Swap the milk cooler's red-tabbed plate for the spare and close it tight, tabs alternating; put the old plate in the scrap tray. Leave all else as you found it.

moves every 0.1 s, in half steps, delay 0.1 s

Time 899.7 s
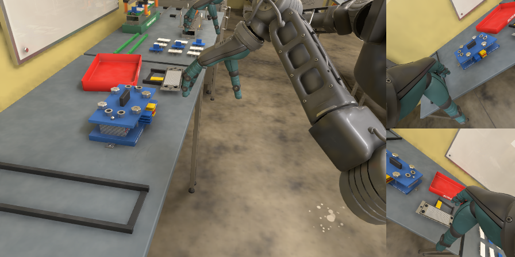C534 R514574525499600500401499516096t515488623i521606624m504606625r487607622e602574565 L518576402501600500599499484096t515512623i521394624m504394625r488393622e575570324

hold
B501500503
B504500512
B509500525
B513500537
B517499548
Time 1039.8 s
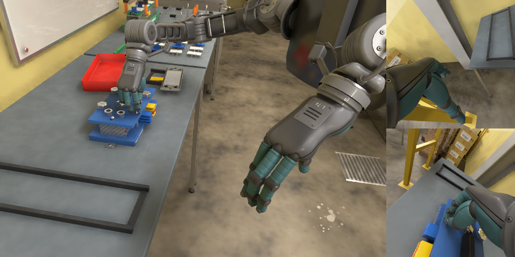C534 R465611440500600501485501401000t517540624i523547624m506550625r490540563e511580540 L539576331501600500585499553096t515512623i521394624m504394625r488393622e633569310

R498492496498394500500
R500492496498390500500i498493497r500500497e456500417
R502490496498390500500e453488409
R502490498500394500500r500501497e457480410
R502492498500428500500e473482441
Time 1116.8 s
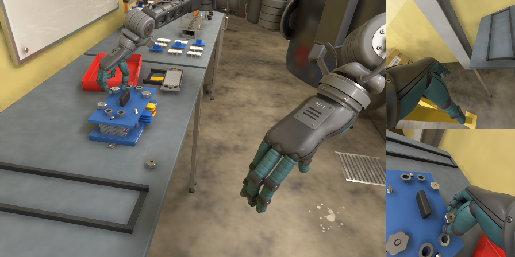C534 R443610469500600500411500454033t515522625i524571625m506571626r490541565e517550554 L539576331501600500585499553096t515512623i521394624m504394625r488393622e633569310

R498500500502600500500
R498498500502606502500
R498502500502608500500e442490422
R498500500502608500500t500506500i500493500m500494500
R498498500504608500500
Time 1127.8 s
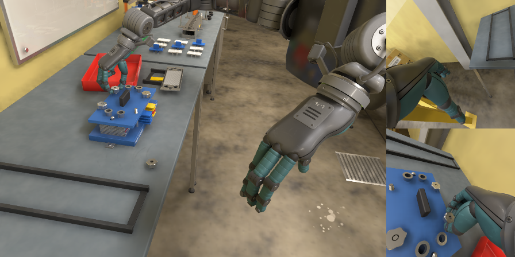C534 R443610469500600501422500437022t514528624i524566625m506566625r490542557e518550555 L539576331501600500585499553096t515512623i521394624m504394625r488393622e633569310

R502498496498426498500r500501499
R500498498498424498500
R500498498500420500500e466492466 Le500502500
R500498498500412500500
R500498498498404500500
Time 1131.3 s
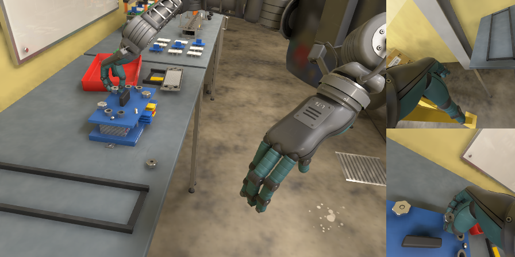C534 R443610469500600500407500538023t515528624i524566625m506566625r490540562e505548542 L539576331501600500585499552096t515512623i521394624m504394625r488393622e633569310

R502498498498398500500t502513497m500493498r500501497
R502500496496406500500t502515496i499491498
R502500496496414500500t502517495i499490497m500491497r500501498
R502498496498420500500t502518494m500490496r500501498
R502498496498424500500
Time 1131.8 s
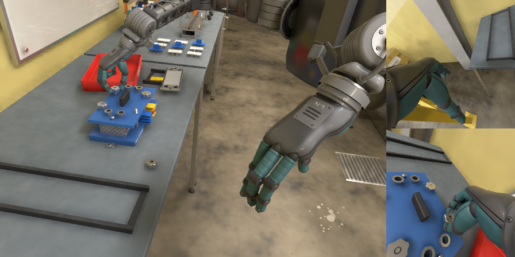C534 R443610469500600500413500451023t515528624i524566625m506566625r490541558e517550555 L539576332501600500585499552096t515512623i521394624m504394625r488393622e633569310

R500498498498426500500r500501499
R500498498498426500500
R500498496500424500500e475492477 Le498500500
R500498496500418500500
R500496498498412500500
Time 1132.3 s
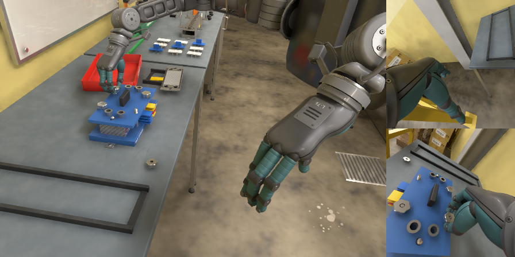C534 R443610469500600500464500407022t514528624i524565625m506565625r490543556e515549552 L539576331501600500585499553096t515512623i521394624m504394625r488393622e633569310

R500498498498406500500
R500498498498398500500
R502496498498408500500t502512497i499495498m500495498e449496426 Le500500500
R502496498500446500500t500502500i500499500m500499500
R502496498502496500500t500499500i500502500m500502500
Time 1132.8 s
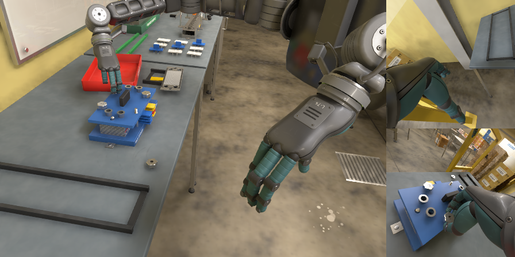C534 R443610469500600499546499411022t515527624i524565625m506564625r490543556e502549537 L539576331501600500585500553096t515512623i521394624m504394625r488393622e633569310

R502500500502554500500t499497500i500504500m500505500
R500502502502592500500i500504500
R502502504500600500500
R502500502500594500500i500502500m500502500r500499502
R502500500500586500500t500499500m500502500r500499505
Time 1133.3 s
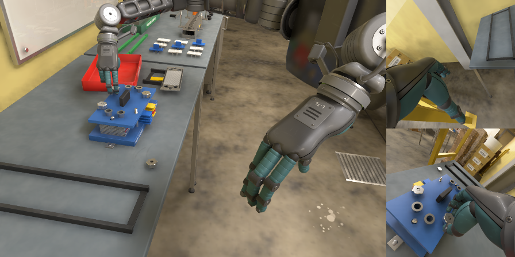C534 R443610469500600500501500400031t515523624i524569625m506569625r490543556e509549547 L539576331501600500585499552096t515512623i521394624m504394625r488393622e633569310

R502500498500578500500r500498506
R502502500500574500500i500501500r500498506
R502500500500574500500r500499505
R500500500500574500500
R500500500500576500500r500500502
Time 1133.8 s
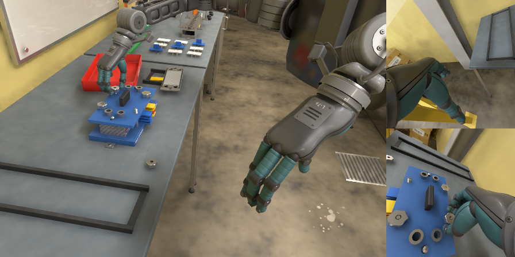C534 R443610469500600500434500425033t515523624i524571625m506571625r490540564e517550555 L539576331501600500585499553096t515512623i521394624m504394625r488393622e633569310

R498502500500578500500r500500501
R498500498502582500500e475490477 Le500502500
R498500498502590500500
R498498500502600500500
R500502502502608500500e444484432
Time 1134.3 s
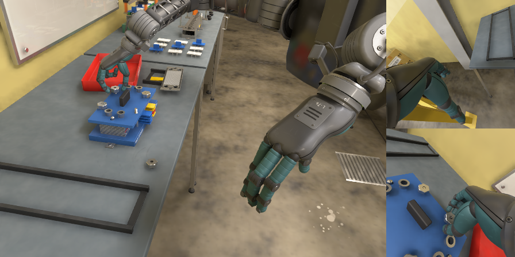C534 R443609469500600500401500489033t515523624i524571625m506571625r490540566e513549551 L539576331501600500585499553096t515512623i521394624m504394625r488393622e633569310

R498500500502612500500
R498498500502612500500t500504500i500496500m500496500
R500500500502612500500
R500500500504594500500t500504500m500496500e460496420
R502500498504554498500t500501500i500496500m500496500
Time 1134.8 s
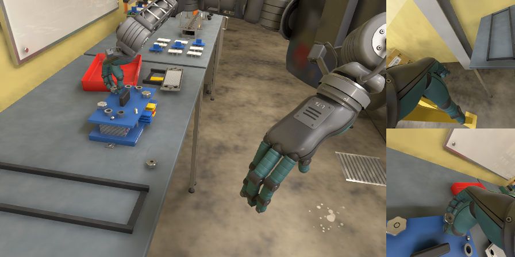C534 R443609469499600499437500577028t515525624i524568625m506568625r490540566e499546531 L539576331501600500585499553096t515512623i521394624m504394625r488393622e633569310

R500498500t500499500m500496500
Rt500498500i499496500m501500500
Rt501506499i499499500m500498499
R502502498498482500500t501515497i499497499m500496498r500500497
R502502498498442500500t501516496i499495498m499493497
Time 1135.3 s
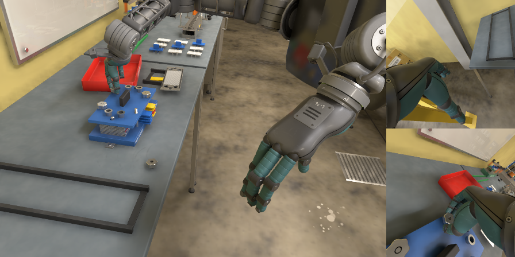C534 R443609469500600501457499590026t515525624i524565625m507566625r490540566e496546525 L539576331501600500585499552096t515512623i521394624m504394625r488393622e633569310

R502500502498406500500t501512497i499493498r500500497
R502500502498392500500i499492498m500492498r500500497
R502500500498390500500t500514497i499491498m500492498e559506588
R502500498498388500500t500516495i499490497m500491497r500500497
R502500498498392500500t500518494m500490496r500501497
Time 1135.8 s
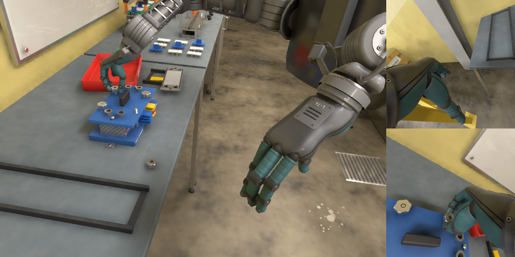C534 R443609469500600500406500534023t516528624i524566625m506566625r490540561e506547542 L539576331501600500585499552096t515512623i521394624m504394625r488393622e633569310

R502500498498400500500
R502500498496408500500t501517495i498490497r500501498
R502500498496416498500r500501498
R500500500498422498500
R500500498498426500500
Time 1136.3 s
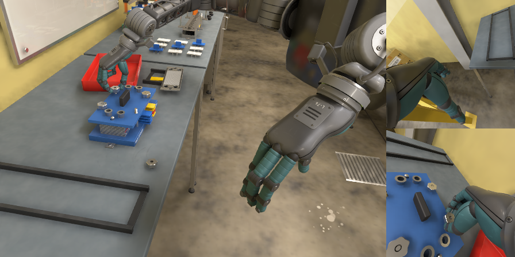C534 R443609469500600500415500448022t513529624i524565625m506566625r490541557e517550555 L539576331501600500585499552096t515512623i521394624m504394625r488393622e633569310

R500498498498428502500t503518495r500501499
R500498500500426502500
R500496500498426500500
R498496498498420500500e466490466 Le500502500
R498496498500412500500
